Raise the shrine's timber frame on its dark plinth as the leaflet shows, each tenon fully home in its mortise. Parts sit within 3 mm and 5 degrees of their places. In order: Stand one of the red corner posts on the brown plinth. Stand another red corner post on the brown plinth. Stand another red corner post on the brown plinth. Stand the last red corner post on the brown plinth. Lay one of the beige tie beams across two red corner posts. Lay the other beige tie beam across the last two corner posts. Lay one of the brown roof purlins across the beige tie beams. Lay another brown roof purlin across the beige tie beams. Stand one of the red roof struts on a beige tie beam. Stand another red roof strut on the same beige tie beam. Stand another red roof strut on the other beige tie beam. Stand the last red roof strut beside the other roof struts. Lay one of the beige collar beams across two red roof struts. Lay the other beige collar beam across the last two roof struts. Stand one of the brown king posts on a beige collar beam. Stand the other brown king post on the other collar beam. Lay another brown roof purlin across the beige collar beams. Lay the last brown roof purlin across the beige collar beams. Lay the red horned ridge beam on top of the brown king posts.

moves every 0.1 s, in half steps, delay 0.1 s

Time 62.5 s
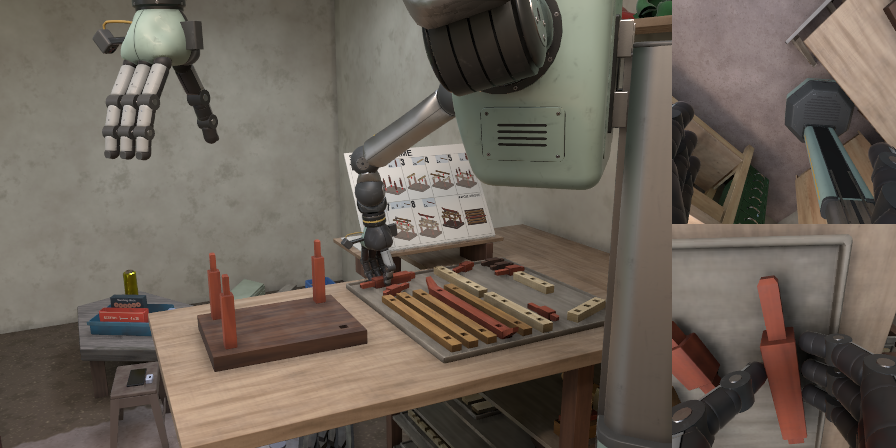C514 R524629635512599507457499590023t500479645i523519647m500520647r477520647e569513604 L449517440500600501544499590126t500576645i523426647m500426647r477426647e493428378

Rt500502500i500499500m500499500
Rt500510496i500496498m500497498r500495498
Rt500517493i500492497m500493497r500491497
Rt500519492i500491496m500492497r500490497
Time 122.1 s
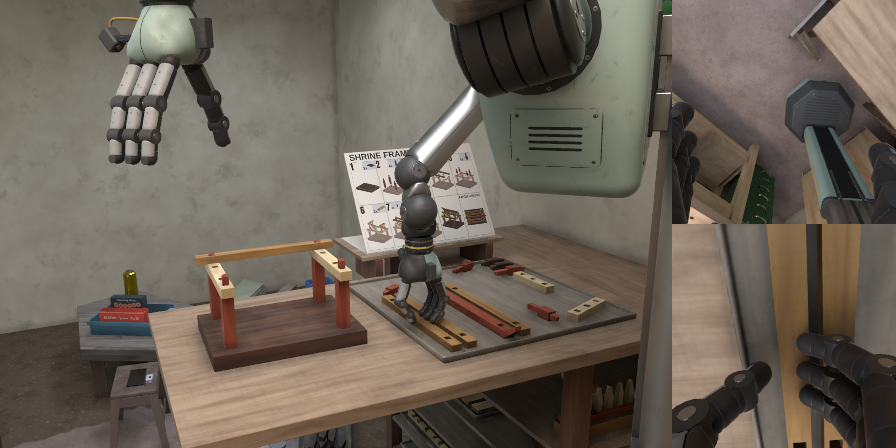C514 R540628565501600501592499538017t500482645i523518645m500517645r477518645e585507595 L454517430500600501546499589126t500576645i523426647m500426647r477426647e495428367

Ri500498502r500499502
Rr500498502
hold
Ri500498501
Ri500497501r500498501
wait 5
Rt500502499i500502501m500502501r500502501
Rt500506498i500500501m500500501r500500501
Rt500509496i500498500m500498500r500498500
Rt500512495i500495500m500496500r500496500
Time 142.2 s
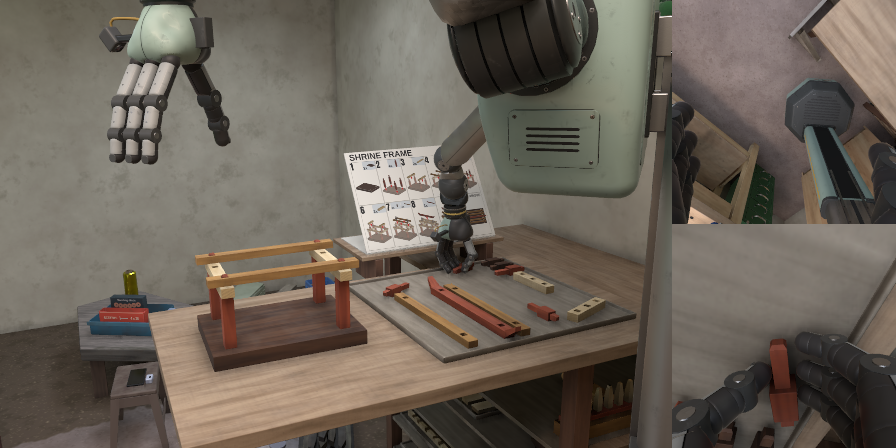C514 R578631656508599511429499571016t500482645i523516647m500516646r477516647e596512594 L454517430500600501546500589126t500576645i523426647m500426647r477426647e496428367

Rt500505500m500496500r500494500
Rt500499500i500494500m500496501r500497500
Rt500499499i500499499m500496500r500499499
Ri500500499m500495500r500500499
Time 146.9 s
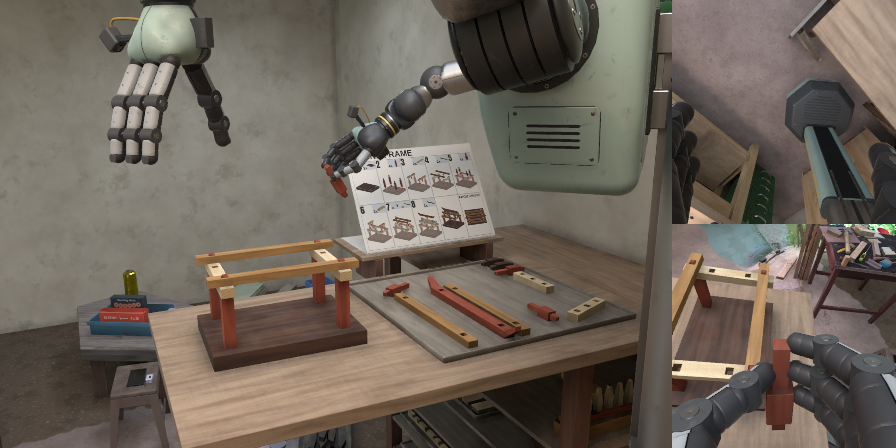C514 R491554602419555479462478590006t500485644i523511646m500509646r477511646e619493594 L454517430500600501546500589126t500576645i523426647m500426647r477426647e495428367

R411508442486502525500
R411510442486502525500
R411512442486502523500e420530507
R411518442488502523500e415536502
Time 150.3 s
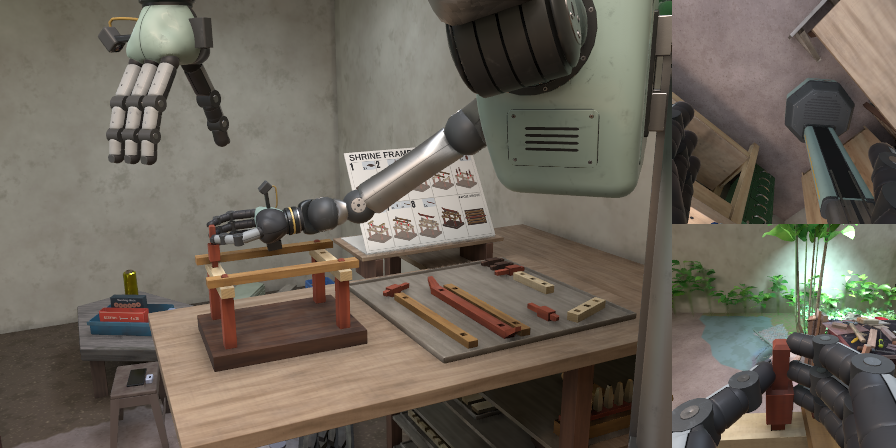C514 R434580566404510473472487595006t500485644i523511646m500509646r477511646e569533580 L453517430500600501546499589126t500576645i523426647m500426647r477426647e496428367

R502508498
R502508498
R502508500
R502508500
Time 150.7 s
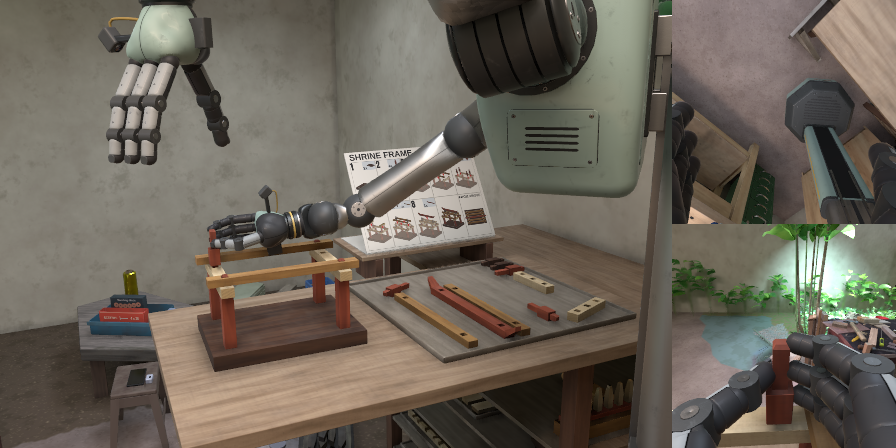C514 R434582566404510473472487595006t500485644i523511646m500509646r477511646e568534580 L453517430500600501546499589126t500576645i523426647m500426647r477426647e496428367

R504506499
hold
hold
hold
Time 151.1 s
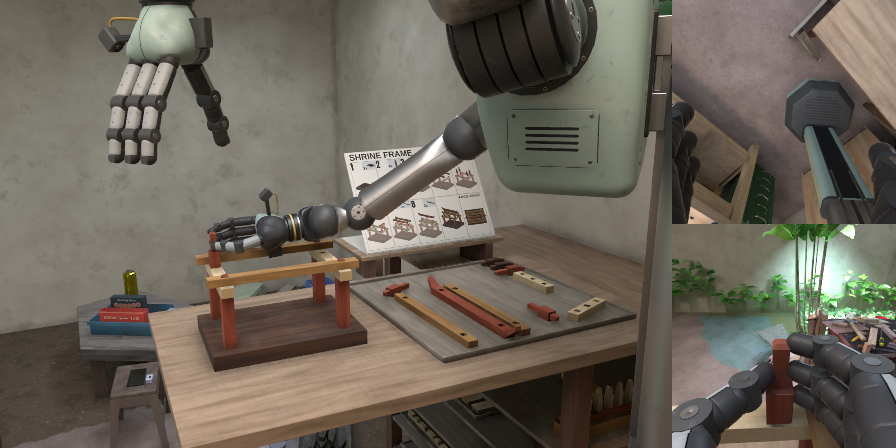C514 R434583566404509473472487595006t500485644i523511646m500509646r477511646e568535579 L454517430500600501546499589126t500576645i523426647m500426647r477426647e496428367

Rt500510496i500494497m500494497r500493497
Rt500499500i500499500m500499500r500499500
Ri500501500m500501500r500501500
hold
Rt500500499i500501500m500501500r500501500
Rt500499500i500501500m500501500r500501500
Rt500495500i500505500m500505500r500505500
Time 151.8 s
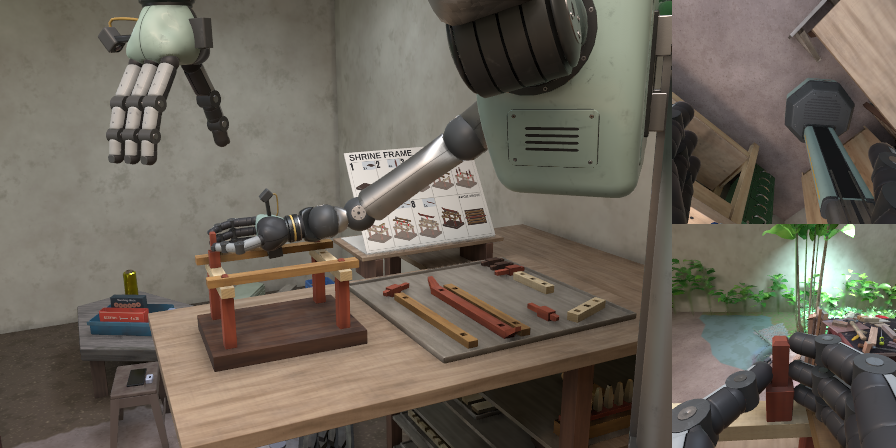C514 R434583566404510473472487595011t500482644i523513646m500511647r477513647e568535579 L453517430500600501546499589126t500576645i523426647m500426647r477426647e496428367

Rt500492500i500508500m500510500r500508500
Rt500494500
Rt500497500
Rt500500501m500503500
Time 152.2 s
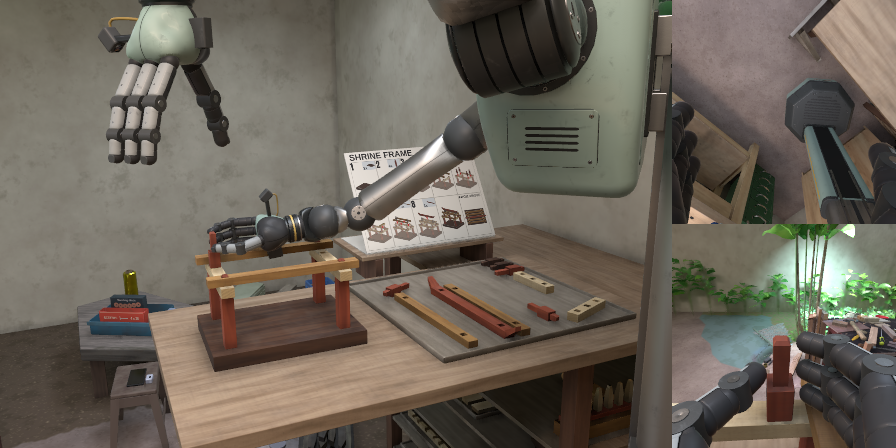C514 R434583566404510473472487595025t500476644i523520646m500519647r477520647e568535579 L453517430500600501546499589126t500576645i523426647m500426647r477426647e496428367

Rt500501500
R509494502t500499500i500503500m500503500r500503500
R520488506t500498500m500503500
R533482512
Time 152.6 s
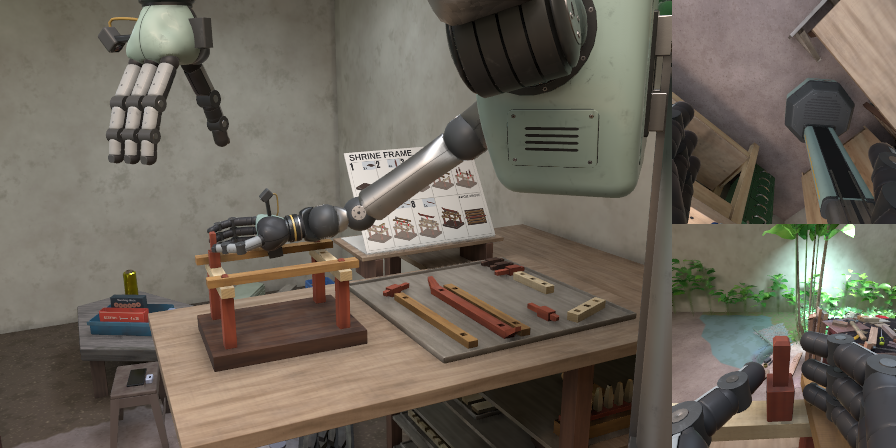C514 R435583566404510473472487595028t500476645i523522647m500522647r477523647e570534580 L453517430500600501546499589126t500576645i523426647m500426647r477426647e496428367

R546480518502500498500
R560480525503500493500
R571480531502500489500e556454538
R582484535504500487500t500503500i500497500m500497500r500497500e564446537
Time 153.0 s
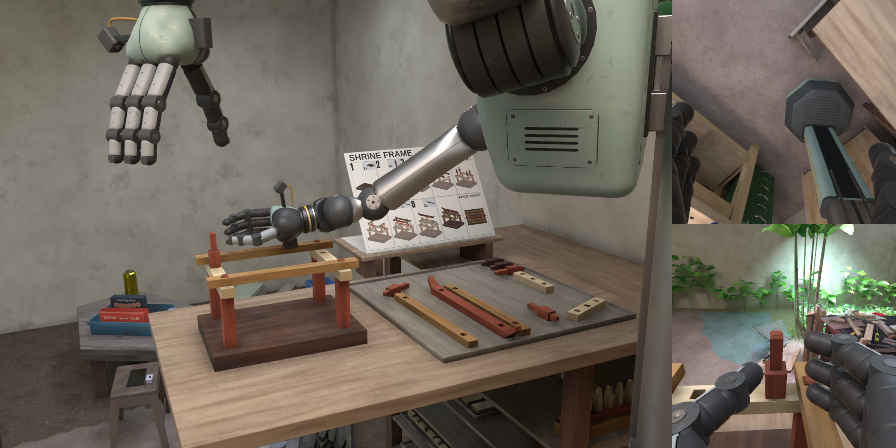C514 R446579571404514474472487595031t500475645i523524647m500524647r477524647e582527587 L453517430500600501546499589126t500576645i523426647m500426647r477426647e496428367

R591486541505500485500t500504499i500498499m500497499r500497499
R594490543506498480500t500501500i500499500m500498500r500498500
R596492545506498478500t500501500m500499500r500499500
R596494543506500478500t500506498i500497499m500497499r500496499
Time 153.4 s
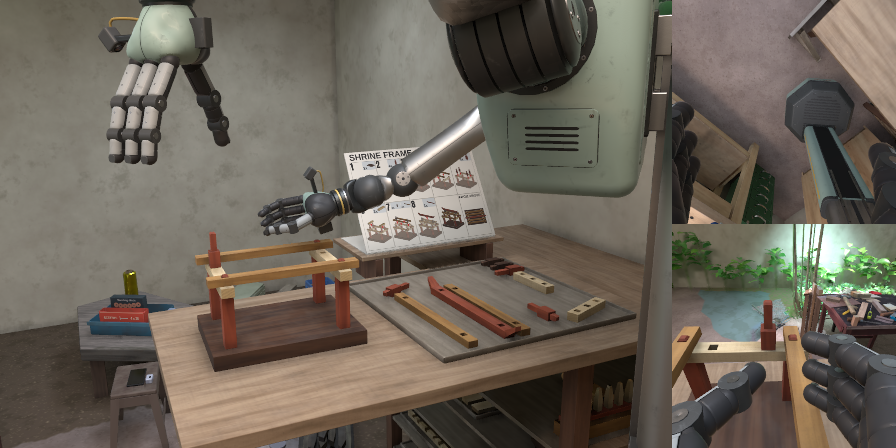C514 R466577580407527475471487595027t500477645i523522646m500522647r477522647e599514594 L454517430500600501546499589126t500576645i523426647m500426647r477426647e496428367

R596496543506500477500t500501500i500499500m500499500r500499500
R596496543507498474500t500501500m500499500r500499500
R594498545507498472500t500504499i500498500m500498499r500498499
R594500545507500472500t500499501i500499500m500500501r500501500
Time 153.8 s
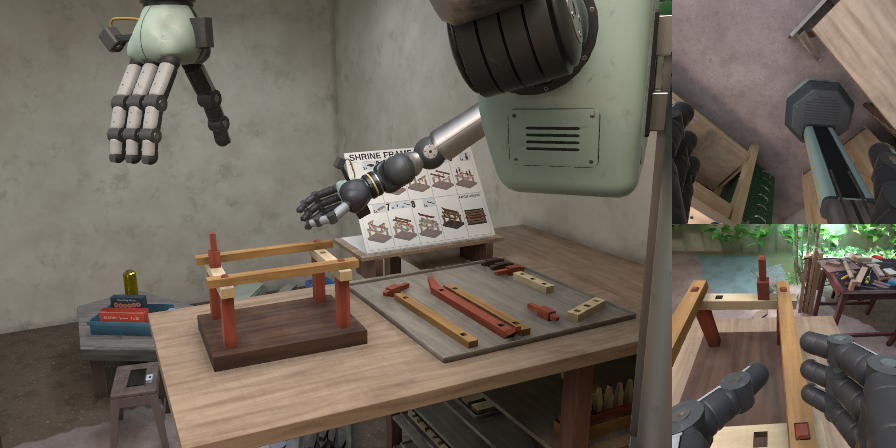C514 R487577590414545477469488594023t500479644i523521646m500520646r477520646e616503594 L454517430500600501546499589126t500576645i523426647m500426647r477426647e495428367

R594500543509500472500m500501500r500501500
R596500543508500470500
R593502541508500470500
R592504543508498470500
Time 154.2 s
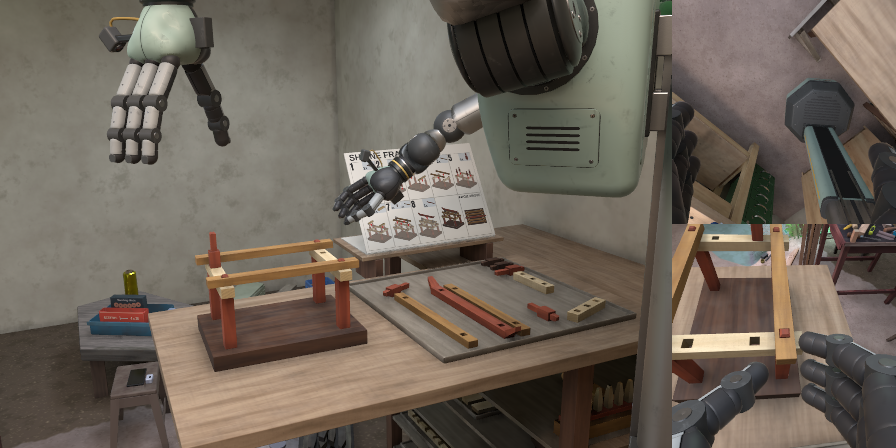C514 R508579600425564481467489594024t500479645i523520646m500520646r477520646e628496591 L454517430500600501546499589126t500576645i523426647m500426647r477426647e495428367

R591506541508498470500
R591506541508500468500
R594506543510500468500
R592508543510500468500
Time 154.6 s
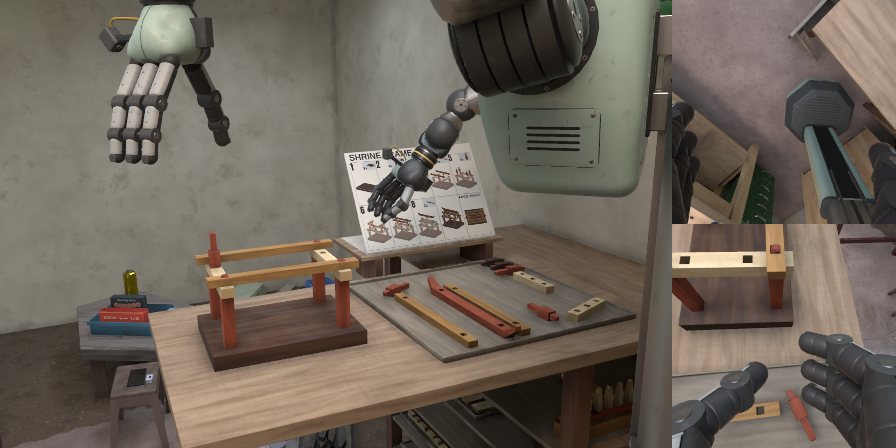C514 R529581610442580486465491593024t500478645i523520646m500521646r477520646e634492589 L454517430500600501546500589126t500576645i523426647m500426647r477426647e495428367

R592510543508500468500
R591512541508500470500
R591514541508500470500
R590516542508500470500
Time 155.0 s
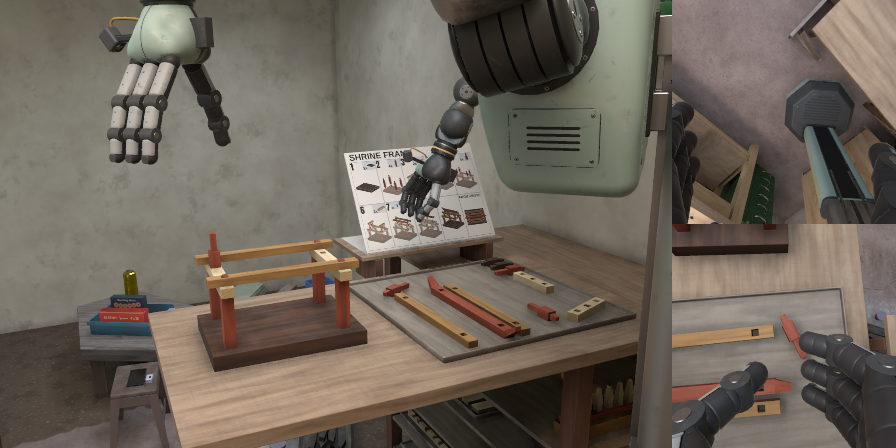C514 R550584620462592492463493593024t500478645i523520646m500521646r477520646e636490588 L454517430500600501546500589126t500576645i523426647m500426647r477426647e495428367

R590520542509500472500
R590524542509500472500
R590526542509500472500
R589528540507500474500
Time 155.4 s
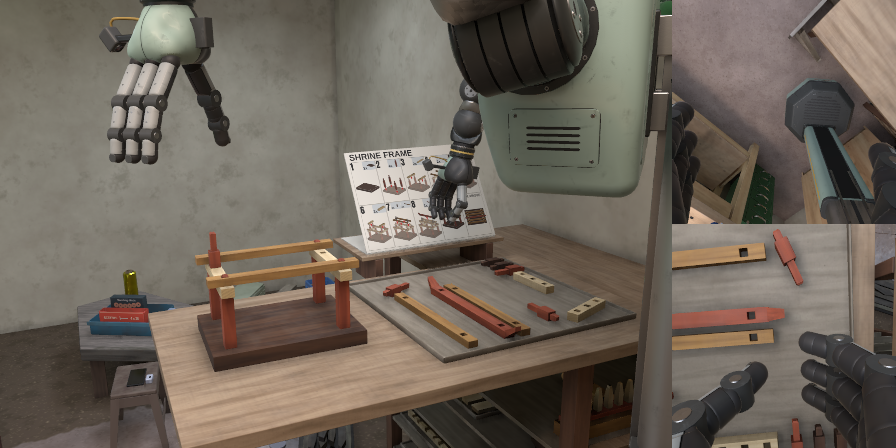C514 R570589630482598498462495592024t500478645i523520646m500521646r477520646e635491588 L454517430500600501546500589126t500576645i523426647m500426647r477426647e495428367

R587534538508500476500
R585540539508500478500
R582546537506500478500
R578550534506500480500
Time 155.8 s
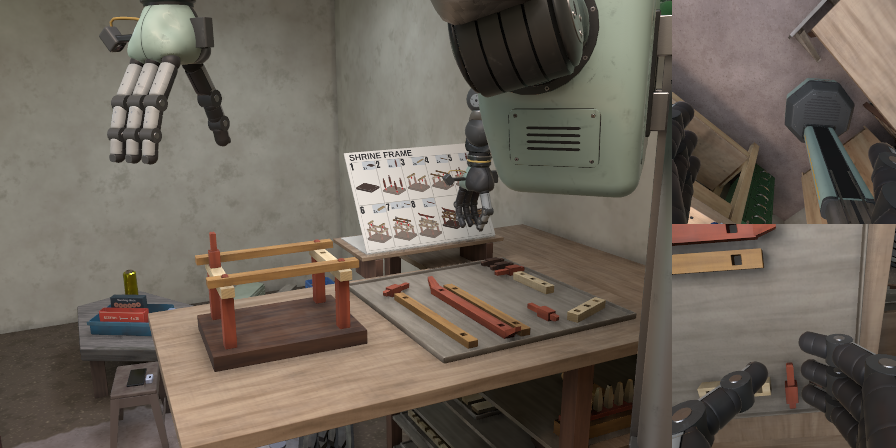C514 R589598639499600502462497592024t500478645i523520646m500521646r477520646e633493589 L454517430500600501546500589126t500576645i523426647m500426647r477426647e495428367

R567552530505500485500
R556550524506500487500
R544550518504500491500
R533544512503500495500
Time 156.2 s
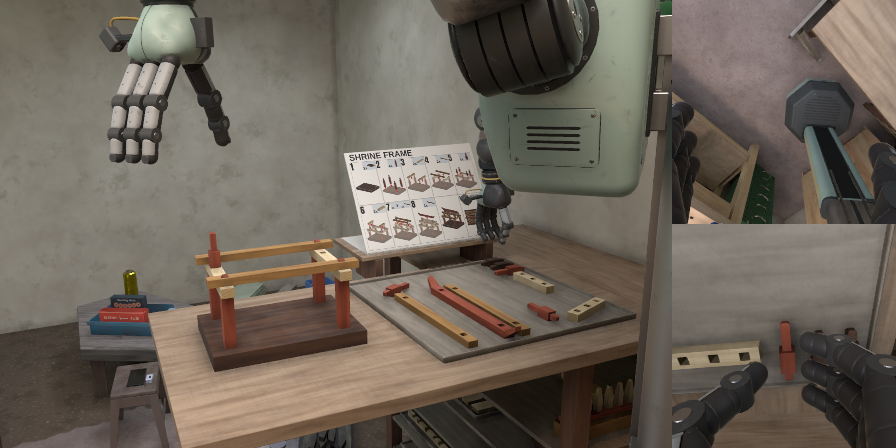C514 R603610646511599506462499592024t500478645i523520646m500521646r477520646e628498591 L454517430500600501546500589126t500576645i523426647m500426647r477426647e495428367

R520534506
R511522502
R504508499
hold
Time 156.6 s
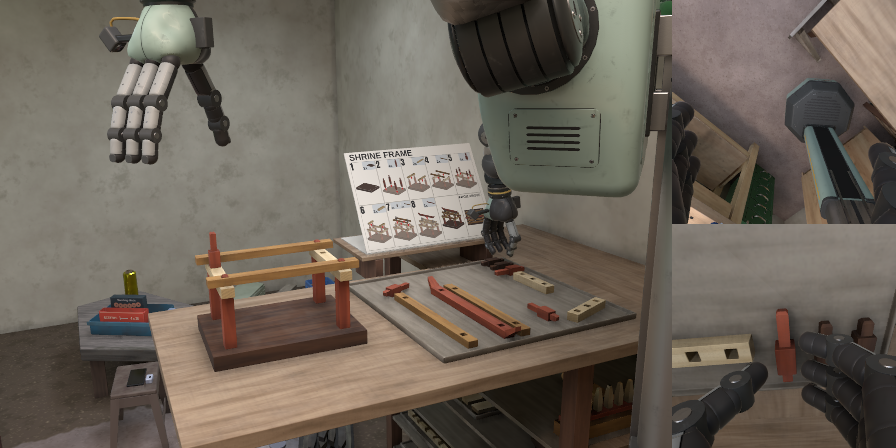C514 R607617648512599506462499592024t500478645i523520646m500521646r477520646e626500591 L454517430500600501546500589126t500576645i523426647m500426647r477426647e495428367

hold
hold
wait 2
R499498496
hold
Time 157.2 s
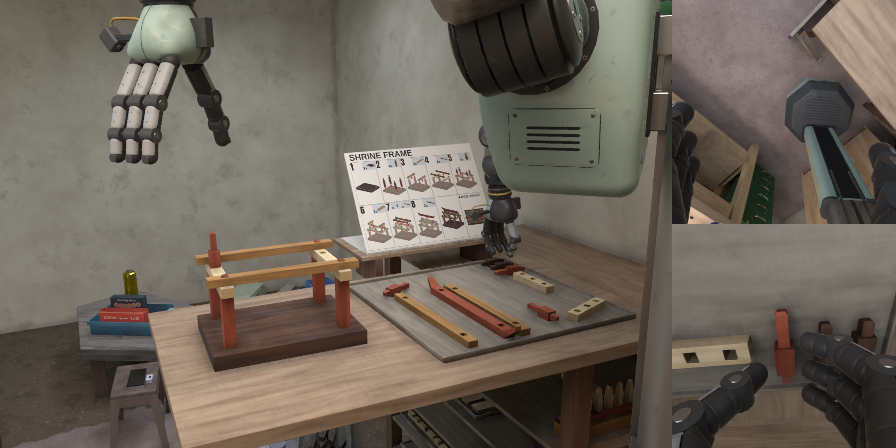C514 R607617648512599506462499592024t500478645i523520646m500521646r477520646e626500591 L454517430500600501546500589126t500576645i523426647m500426647r477426647e495428367

hold
hold
R500512498
R498528498
R498538498500498498500
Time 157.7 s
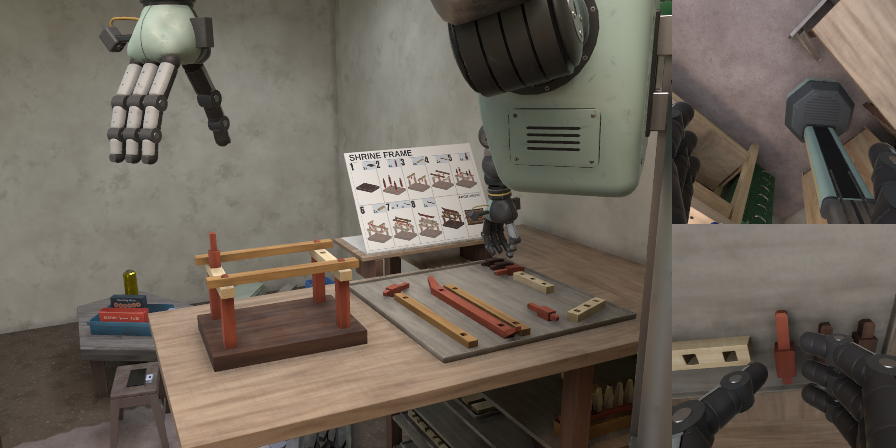C514 R606619648512599506462499592024t500478645i523520646m500521646r477520646e624502592 L454517430500600501546500589126t500576645i523426647m500426647r477426647e495428367

R500538498
R500532498502500500500
R502526498
R501518496
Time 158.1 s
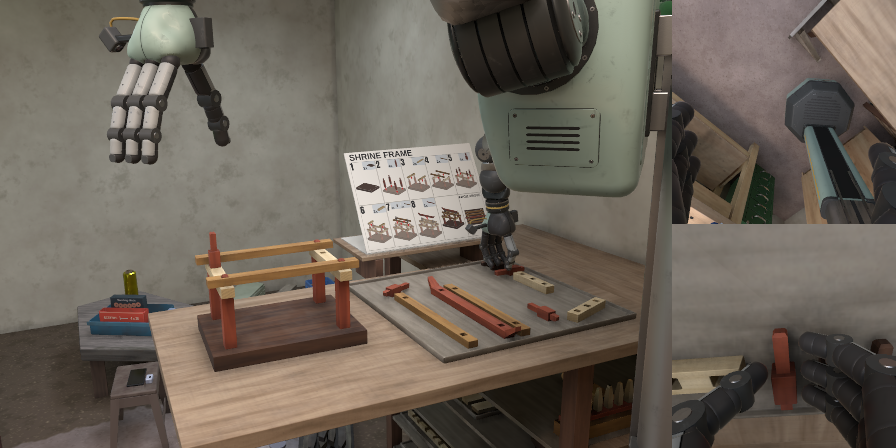C514 R606628648513599506461499592024t500478645i523520646m500521646r477520646e620508592 L453517431500600501546500589126t500576645i523426647m500426647r477426647e495428367

R501512496
R502506498
hold
hold
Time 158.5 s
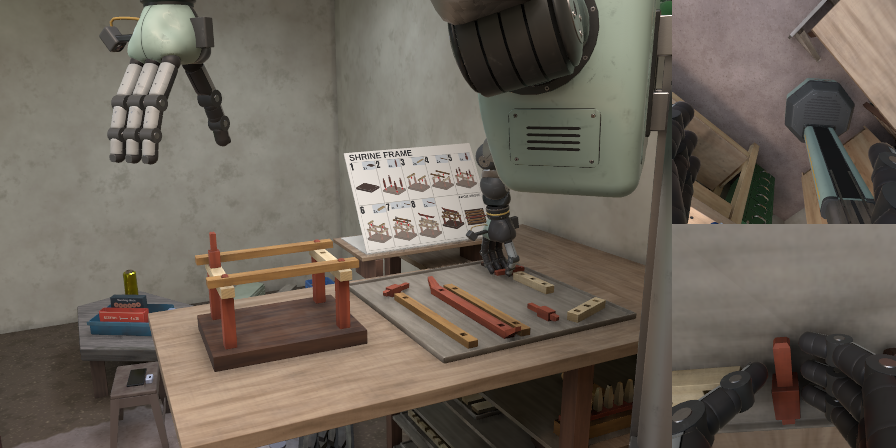C514 R606631648513599507461499592024t500478645i523520646m500521646r477520646e619509592 L454517430500600501546500589126t500576645i523426647m500426647r477426647e495428367

Rt500502500m500499501r500499501
Rt500505500i500496501m500496501r500496501
Rt500505500r500495500
Rt500505500i500496500m500494500r500494500
Rt500505500i500494500m500494500r500494500
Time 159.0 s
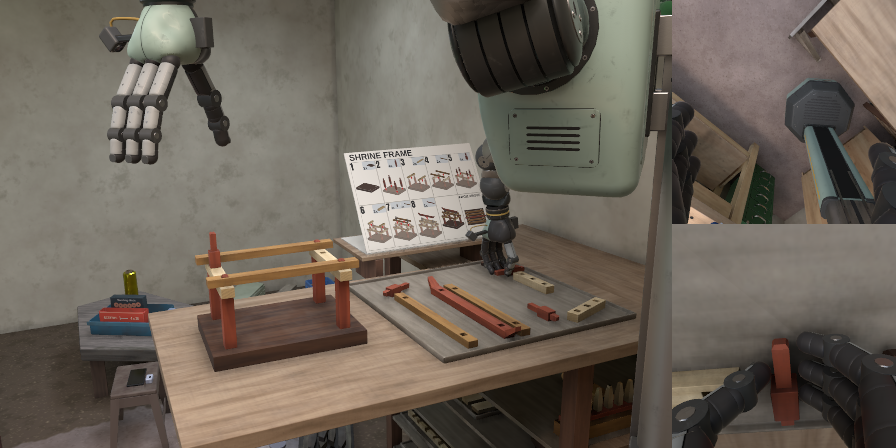C514 R606630648512599507461499592017t500482645i523517647m500517647r477517647e619509592 L454517430500600501546500589126t500576645i523426647m500426647r477426647e495428367

Rt500505500i500494500m500494500r500494500
Rt500501500i500495500m500494500r500497500
Ri500500499m500494499r500499499
Rt500502499i500498499m500498499r500497499
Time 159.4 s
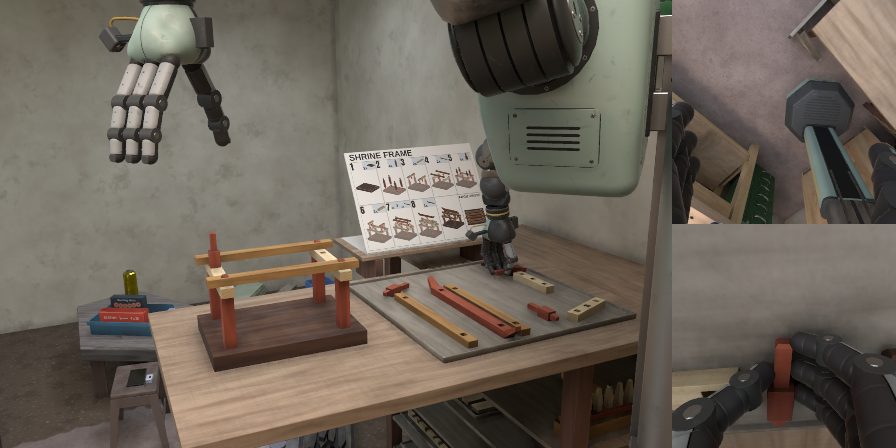C514 R606630648512599507461499592009t500484646i523514647m500511647r477513648e619509592 L454517430500600501546500589126t500576645i523426647m500426647r477426647e495428367

Rt500511496i500494498m500496498r500493498
Rt500520491i500490496m500492496r500489496
Rt500525487i500487495m500488494r500486494
Rt500524488
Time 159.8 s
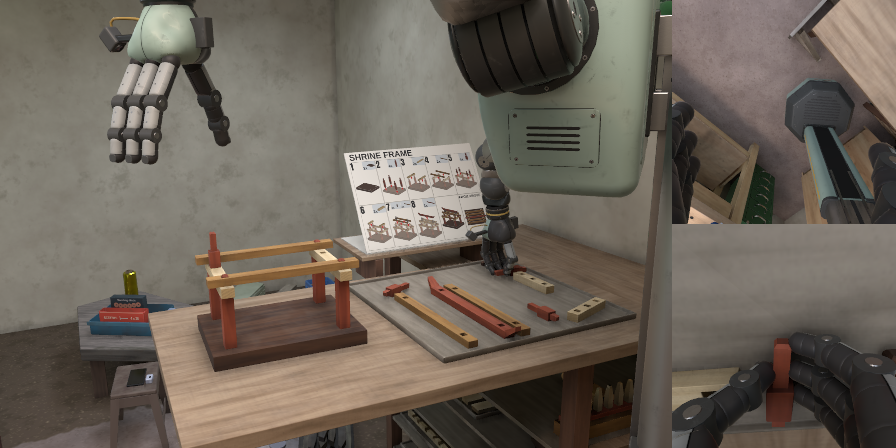C514 R606630648512599507461499592007t500485645i523513646m500510647r477512647e619509592 L454517430500600501546500589126t500576645i523426647m500426647r477426647e495428367

Ri500487495m500488495
hold
hold
R499482496
R495464493
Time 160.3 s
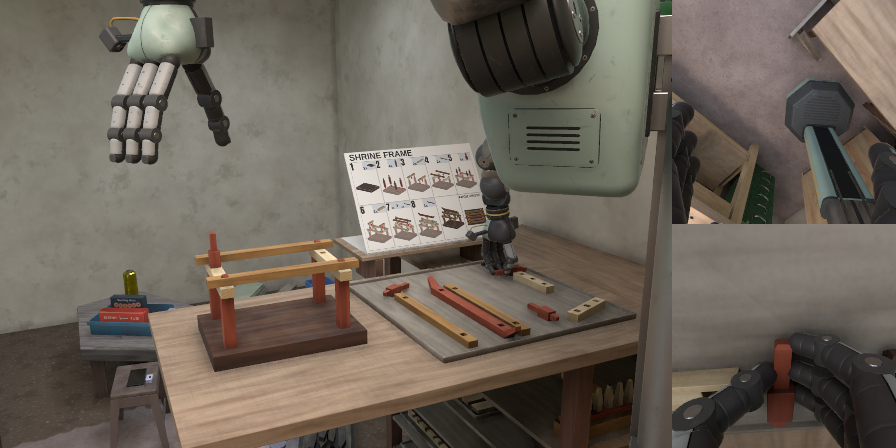C514 R606629648512599507461499592006t500486645i523512646m500510646r477512647e620508592 L454517430500600501546500589126t500576645i523426647m500426647r477426647e495428367

R488448488498500502500
R481442483499500504500
R467434476498500509500
R455428468496500513500
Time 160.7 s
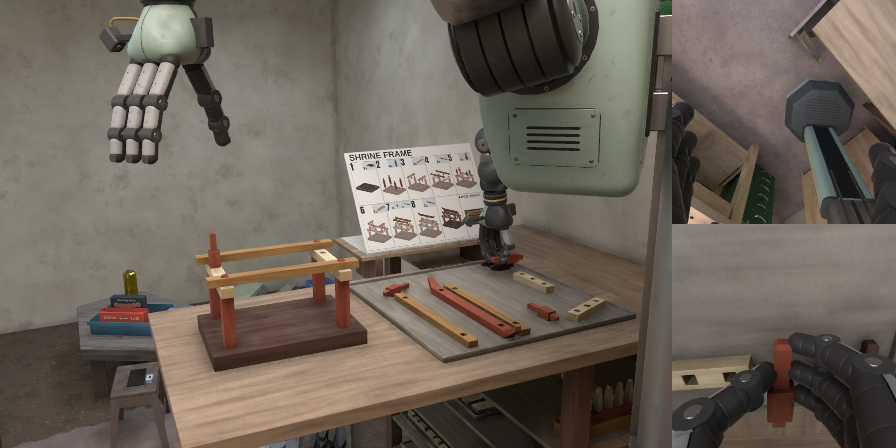C514 R601617645509599506461498592006t500486645i523512646m500510646r477512647e627500591 L454517430500600501546500589126t500576645i523426647m500426647r477426647e495428367

R444426462495500515500
R434430456493500518500
R430438452494500520500
R425442449494500520500
